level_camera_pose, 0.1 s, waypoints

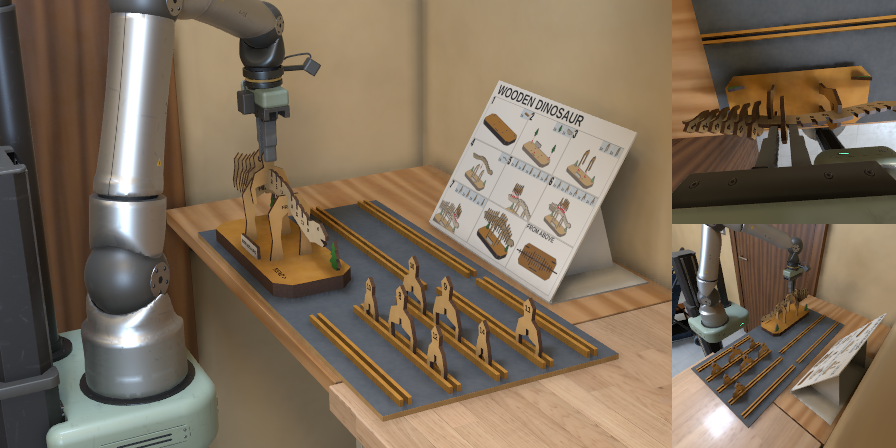R -137 551 1869, 0 100 0, 42 0 -91, 13. Base. Camera 750, -1 34 94, 100 3 0
R466638717500600500542500409013 B500500500

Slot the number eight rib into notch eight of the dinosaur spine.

R466634717500600500542500409013
